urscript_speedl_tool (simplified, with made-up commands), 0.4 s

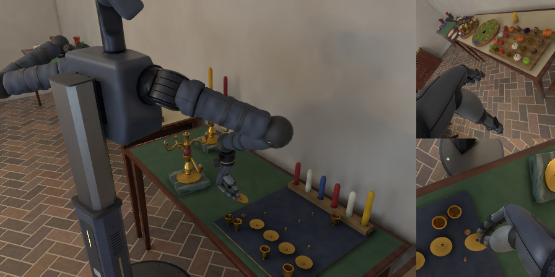R 89 797 1077, 58 76 -28, -69 65 32, 0, tips 15 41 124, 24 51 125, 6 53 125, -10 40 59, -21 40 54. L -642 465 1566, 0 100 0, 19 0 -98, 96, tips 15 12 123, 21 -106 124, 4 -106 125, -13 -107 122, -28 -104 102. Camera 889, -1 45 89, 100 3 0

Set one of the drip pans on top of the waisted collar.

right: speedl(in_tool([-0.084, -0.042, -0.239, 0.09, 0.04, -0.09]), a=5)
right: rq_move(255)
right: set_thumb([0.000, 0.000, 0.000])
right: set_index([0.000, 0.000, 0.000])
right: set_middle([0.000, 0.000, 0.000])
right: set_ring([0.000, 0.001, -0.003])
right: set_little([0.000, 0.000, -0.002])
left: speedl(in_tool([0.000, 0.000, 0.000, 0.00, 0.00, 0.00]), a=5)
left: rq_move(0)
left: set_thumb([0.000, 0.000, 0.000])
left: set_index([0.000, 0.000, 0.000])
left: set_middle([0.000, 0.000, 0.000])
left: set_ring([0.000, 0.000, 0.000])
left: set_little([0.000, 0.000, 0.000])
